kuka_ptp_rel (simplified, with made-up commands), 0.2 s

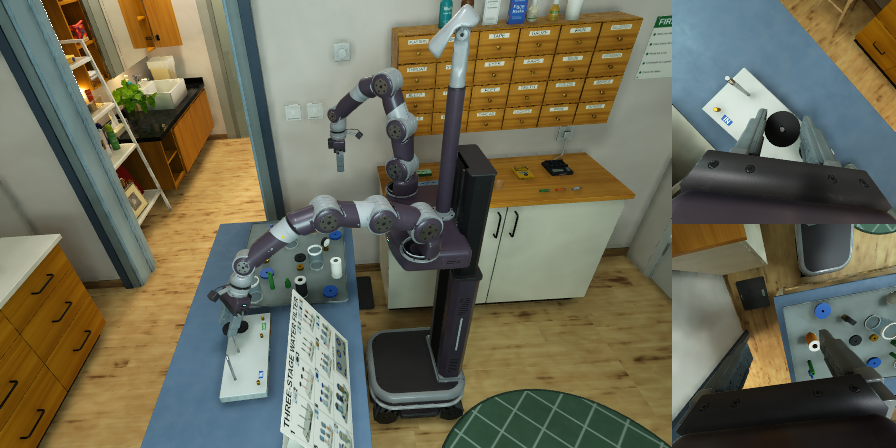R joints 37 3 7 121 0 49 -37, 300 -369 302, 0 0 -100, 0 100 0, 94. L joints 13 65 -2 58 -20 35 -141, 680 377 161, 37 29 -88, 61 -79 0, 47. Torso joints 803. Base. Camera 313 1186 1111, 1 -81 -59, -100 3 -6

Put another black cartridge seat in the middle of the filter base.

L: PTP_REL {A1 0.02, A2 2.29, A3 0.79, A4 -1.07, A5 -1.08, A6 -1.88, A7 1.28}
L: GRIP(43.5)
